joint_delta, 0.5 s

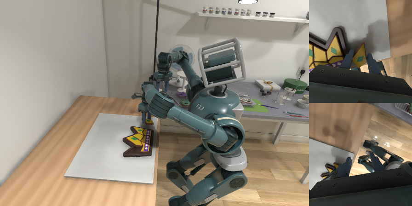R joints 145 62 -108 126 -51 100 -56, 290 -235 172, 0 0 -100, -87 -50 0, 54. L joints 118 2 -104 92 -63 77 48, 380 -71 56, 1 0 -100, -58 -82 0, 40. Torso joints 267. Base. Camera 383 867 695, -4 -87 -49, -100 2 6

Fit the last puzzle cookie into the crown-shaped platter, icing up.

R502499501497502503499500 L570699402604526484728496 T499 B500500500
